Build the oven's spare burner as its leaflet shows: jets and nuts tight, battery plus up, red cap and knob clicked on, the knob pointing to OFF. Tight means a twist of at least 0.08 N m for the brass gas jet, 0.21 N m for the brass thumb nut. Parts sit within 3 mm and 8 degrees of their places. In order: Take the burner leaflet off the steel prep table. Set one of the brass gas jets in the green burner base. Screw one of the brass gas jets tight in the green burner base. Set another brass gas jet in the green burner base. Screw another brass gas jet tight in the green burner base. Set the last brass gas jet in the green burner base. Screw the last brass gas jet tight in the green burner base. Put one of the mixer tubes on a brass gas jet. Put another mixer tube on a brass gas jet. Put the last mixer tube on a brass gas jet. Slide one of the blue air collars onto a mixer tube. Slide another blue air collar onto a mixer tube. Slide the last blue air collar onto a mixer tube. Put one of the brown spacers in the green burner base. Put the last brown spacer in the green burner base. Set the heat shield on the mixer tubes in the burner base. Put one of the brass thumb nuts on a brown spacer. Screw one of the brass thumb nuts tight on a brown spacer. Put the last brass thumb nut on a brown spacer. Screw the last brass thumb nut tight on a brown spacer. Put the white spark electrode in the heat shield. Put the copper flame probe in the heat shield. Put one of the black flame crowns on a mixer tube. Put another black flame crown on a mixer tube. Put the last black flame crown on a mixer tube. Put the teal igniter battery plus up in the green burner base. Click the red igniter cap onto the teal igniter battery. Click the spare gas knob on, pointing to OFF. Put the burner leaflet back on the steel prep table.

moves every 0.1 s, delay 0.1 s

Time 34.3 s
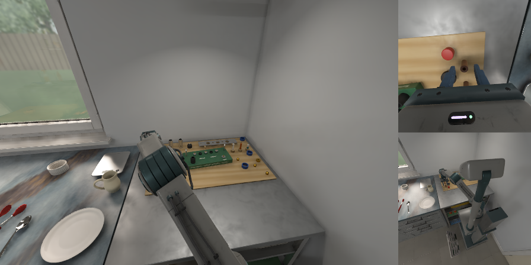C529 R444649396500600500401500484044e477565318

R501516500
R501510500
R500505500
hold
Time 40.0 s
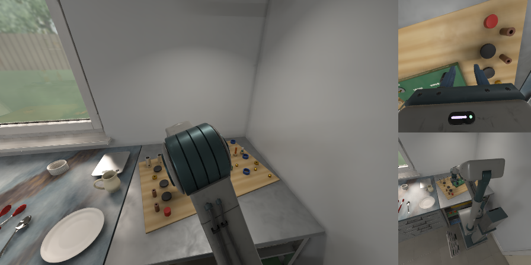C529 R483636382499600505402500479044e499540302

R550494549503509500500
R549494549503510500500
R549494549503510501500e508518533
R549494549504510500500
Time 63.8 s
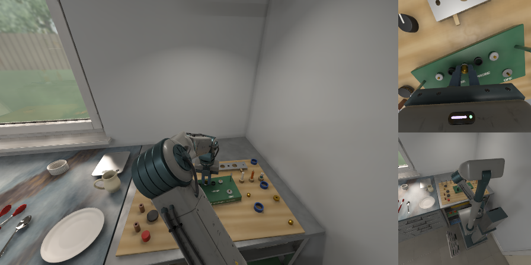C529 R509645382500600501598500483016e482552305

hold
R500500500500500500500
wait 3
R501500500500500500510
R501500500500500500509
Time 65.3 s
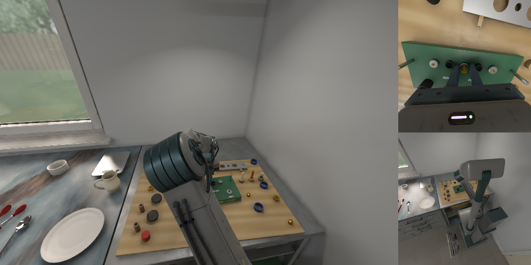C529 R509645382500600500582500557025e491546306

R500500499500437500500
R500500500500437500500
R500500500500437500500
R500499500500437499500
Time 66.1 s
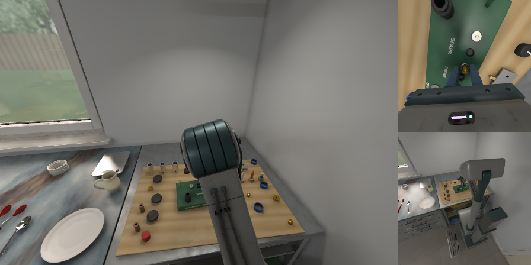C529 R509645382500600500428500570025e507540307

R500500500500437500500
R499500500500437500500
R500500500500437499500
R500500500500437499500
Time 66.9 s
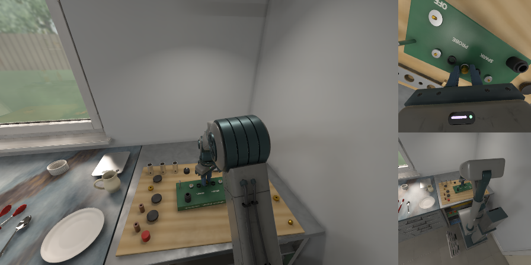C529 R509645382500600500445500416025e518538309

R500500500500437499500
R500500500500437499500
R500500500500437500500
R500500500500437500500
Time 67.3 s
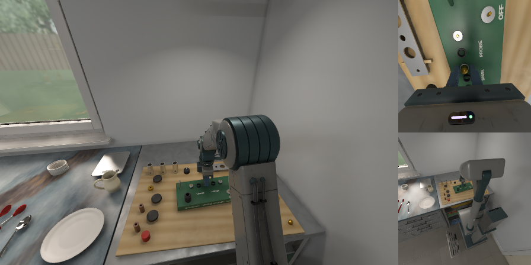C529 R509645382500600500530500405025e523538310

R500500500500437500500
R500500500500437500500
R500500500500437500500
R500500500501437499500e510501501
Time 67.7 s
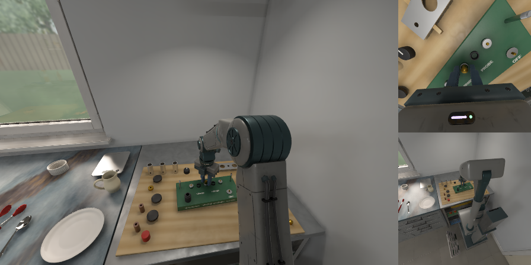C529 R509645382500600500593500462025e529538311

R500500500501443500500
R500500499500464500500
R501500500
R500500500500498500500
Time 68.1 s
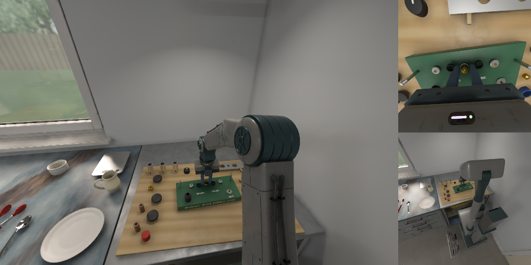C529 R509645382500600500599500515025e531539311

hold
R500500500500500500484
hold
hold
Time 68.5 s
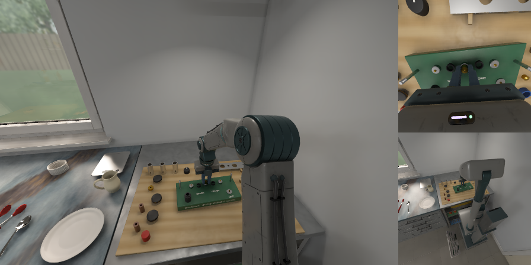C529 R509645382500600500599500516016e531538311

R500500500500516500500
R500499500500539500500
R500499500500556501500
R500499500500562501500
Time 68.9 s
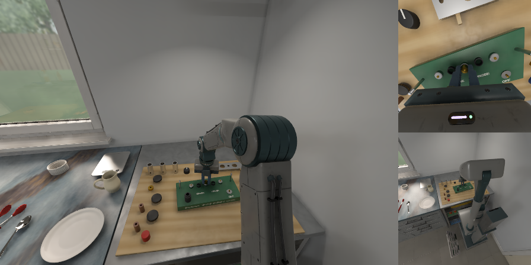C529 R509645382500600500598500482016e530538311

R500499500500563501500
R501499500500563500500
R501499500500563500500
R501500500500563501500
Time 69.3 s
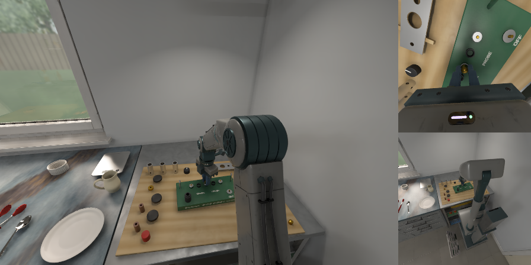C529 R509645382500600500539500408016e524538310

R501500499500562501500e485500497
R501500499500562500500
R501500499499563500500
R501500499499563501500
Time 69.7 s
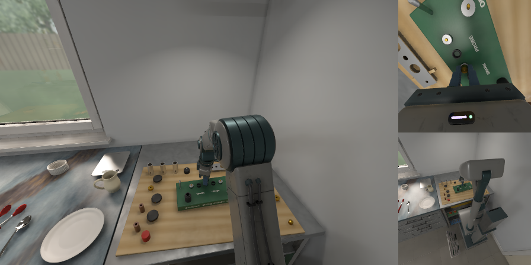C529 R509645382500600501454501411016e519538308

R501500499499563500500
R501500499500563500500
R501500499500563500500
R501500499500562501500
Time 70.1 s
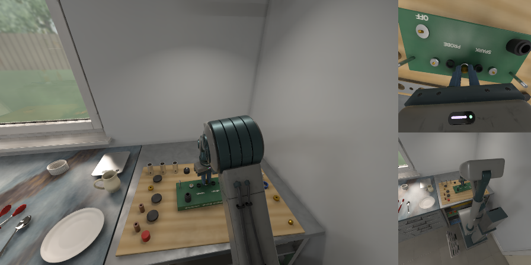C529 R509645382500600501402500478016e514539308

R501500498499562501500
R501500498499563501500
R501500498500563500500e482504498
R501500499500563500500
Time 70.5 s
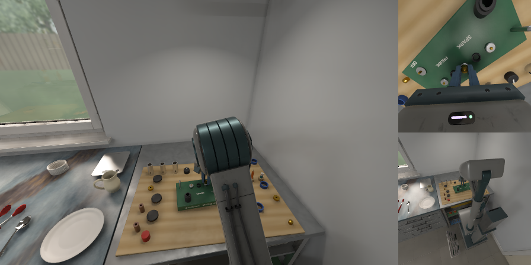C529 R509645382500600500414500552016e510539307

R501500499500562500500
R501500499500563501500
R501500499500563501500
R501500499500562500500
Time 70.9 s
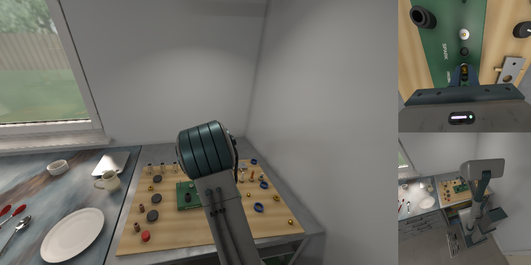C529 R509645382500600500485500599016e503541306

R501500499500547500500e482506498
R501500499500524500500
hold
hold
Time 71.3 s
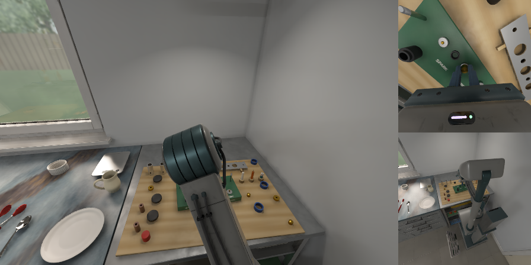C529 R509645382500600500538500592016e496543306

R501500499500501500500
R501500499500507500500
R501500499500514500500
R501500499500519500500
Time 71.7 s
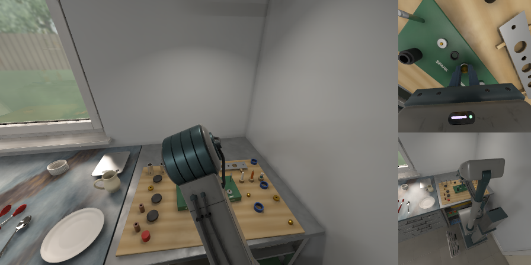C529 R509645382500600500547500588016e495544306

R501500499500519500500
R501500500500515500500
R500500500500493500500
hold
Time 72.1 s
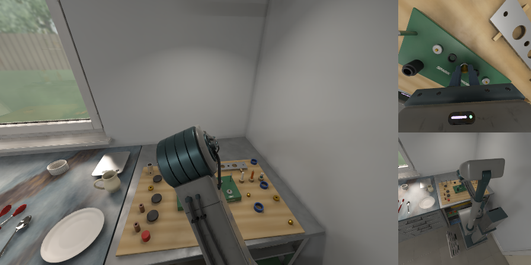C529 R509645382500600501559500581016e494544306

hold
hold
hold
R501500500500507500500
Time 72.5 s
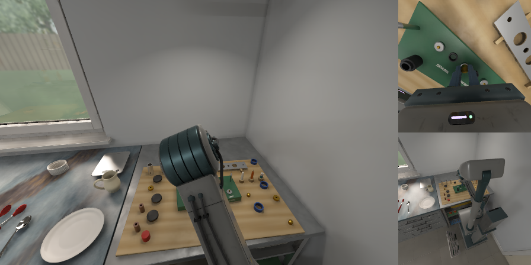C529 R509645382499600501554500584016e495544306

R501500500500513500500
R501500500500512500500
hold
R501500500
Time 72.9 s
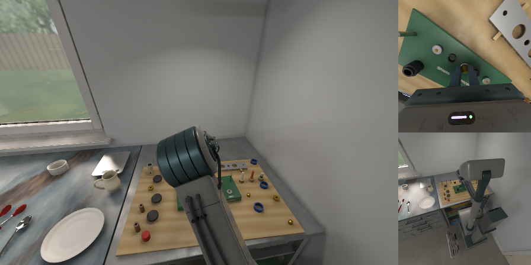C529 R509645382499600501564500577016e494544306

hold
hold
R501500500500500500511
hold
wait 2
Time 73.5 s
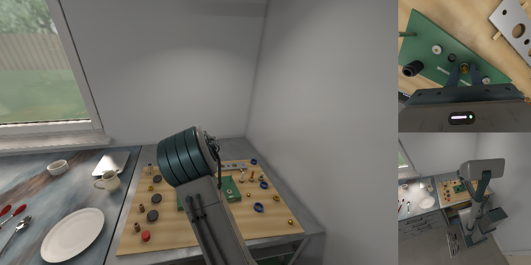C529 R509645382499600501564500577027e494544306

R500495500
R500487500
R505481497500496500500
R514479492500489500500
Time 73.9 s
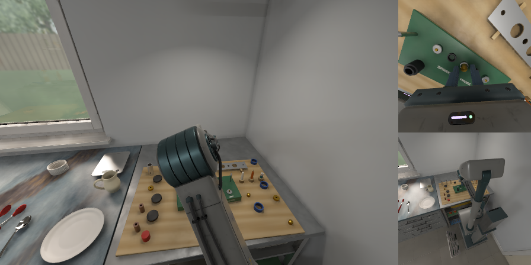C529 R509643382499600500564500577027e494544305

R529485485500480500509
R545496477500469499500
R556504471500459499500
R561507469500451499500
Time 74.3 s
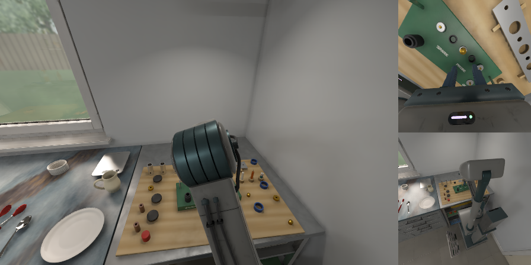C529 R523638375500600501535499594036e508536298

R562507468500446500500
R561508469500443499500
R559507469500442499500
R557507470500443499500
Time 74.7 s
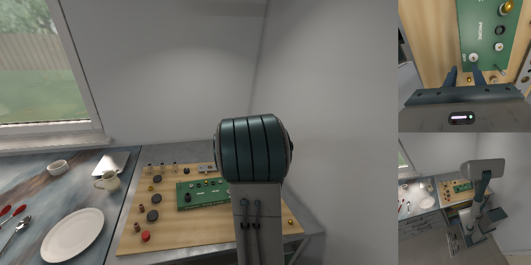C529 R544640364499600501471499596036e520532295

R557507470500444499500
R558508470500446499500
R559507470500448499500
R557507471499453499500
